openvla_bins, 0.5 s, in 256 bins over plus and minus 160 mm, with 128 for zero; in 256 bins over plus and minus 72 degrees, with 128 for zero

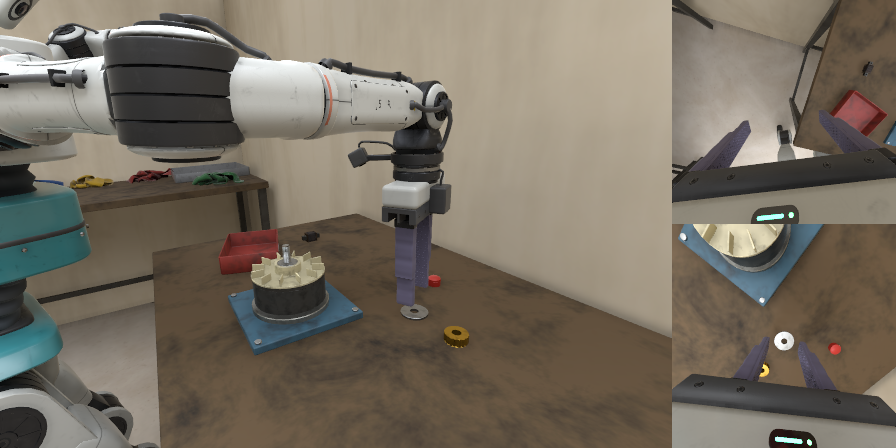R 117 96 520, 4 96 29, 52 -26 81, 54. L -348 -213 947, 5 96 29, 78 14 -61, 128. Base. Camera 292, -5 -96 -29

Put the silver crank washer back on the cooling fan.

130 134 130 128 128 128 107 128 128 128 128 128 128 255 128 128 128
